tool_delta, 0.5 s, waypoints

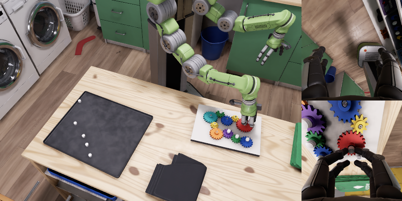R 444 1082 717, 23 97 -11, 43 0 90, 13, tips 18 -15 146, 18 14 146, -18 13 145, -18 -13 146. L 655 1052 1150, 0 100 0, -85 0 -52, 126, tips 18 74 147, 18 -74 147, -18 -74 147, -18 74 147. Base. Camera 1148, -3 78 62, 100 4 0

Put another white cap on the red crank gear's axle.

R500500500500500500501t500499500i500501500m500500501r500499500 L500501500500500500500 B500500501
